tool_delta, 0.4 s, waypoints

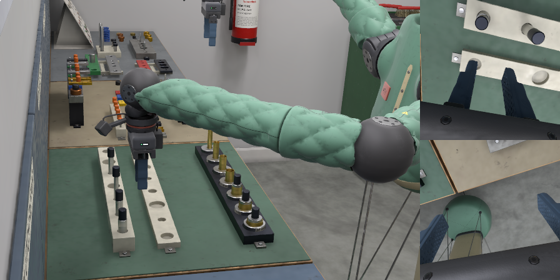R 18 432 2035, 0 100 0, -14 0 99, 110. L -124 590 1267, 1 100 0, -22 0 97, 31. Base. Camera 737, 2 36 93, 100 -5 0

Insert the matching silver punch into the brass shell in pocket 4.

R500500500 L543479547500500500500 B500500500
